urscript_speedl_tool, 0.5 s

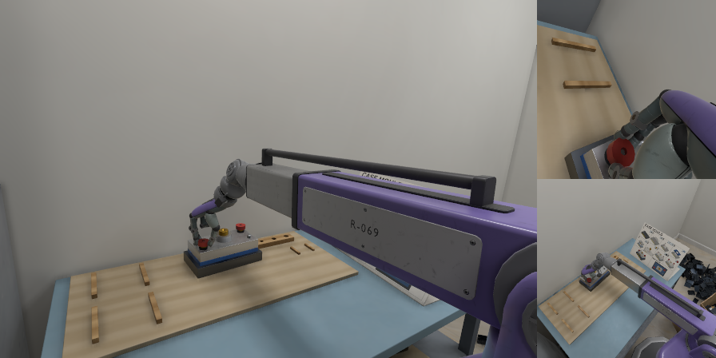R -170 367 782, 1 100 -2, -93 1 36, 22, tips 13 28 122, 25 65 123, 6 65 122, -8 28 69, -16 30 59. Base. Camera 473, 1 23 97, 100 -4 0

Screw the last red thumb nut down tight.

speedl(in_tool([-0.001, 0.000, 0.000, -0.01, 0.01, 2.05]), a=5)
rq_move(234)
set_thumb([0.002, 0.000, 0.002])
set_index([0.000, 0.000, 0.000])
set_middle([0.000, 0.000, 0.000])
set_ring([0.000, -0.001, -0.005])
set_little([-0.001, 0.002, -0.004])
set_base([0.000, 0.000, 0.000])
